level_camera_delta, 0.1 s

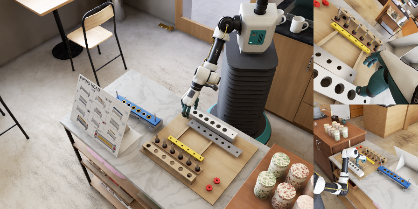R 118 1256 1124, 0 100 -1, -67 -1 -74, 63, tips 15 8 124, 24 86 126, 6 86 125, -10 41 66, -21 39 59. Base. Camera 2160, -4 73 69, 100 6 0

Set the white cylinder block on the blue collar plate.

R550508486501501500500t500500500m500500500r500500500l500500500 B500500500
